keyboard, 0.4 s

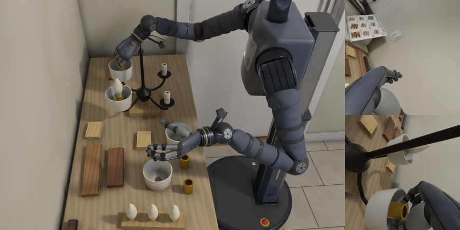R -230 880 1247, -53 82 21, -37 0 -93, 17, tips 15 24 124, 15 68 125, 7 45 62, -11 42 56, -22 42 51. L -44 765 707, -95 -13 27, 27 1 96, 96, tips 15 12 123, 21 -106 124, 4 -106 125, -13 -107 122, -28 -104 102. Base. Camera 1894, 0 69 72, 100 0 0

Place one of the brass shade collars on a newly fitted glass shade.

R> f9 x15
